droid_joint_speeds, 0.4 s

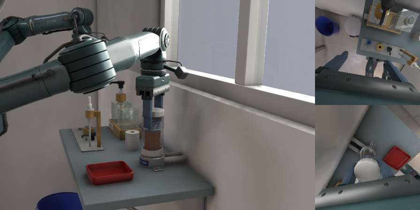R joints 112 25 -97 75 -71 97 -87, 526 -125 122, 0 0 -100, -69 -73 -1, 57. L joints 145 50 -121 101 -55 98 -136, 405 259 189, 0 0 -100, 0 -100 0, 110. Torso joints 253. Base. Camera 214 -974 338, 35 92 -19, 94 -35 2

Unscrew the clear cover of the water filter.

[-0.08, 0.01, 0.15, 0.00, -0.10, 0.08, -2.02, 0.58, 0.00, 0.00, 0.00, 0.00, 0.00, 0.00, 0.00, 0.00, 0.000, 0.000, 0.000, 0.000]
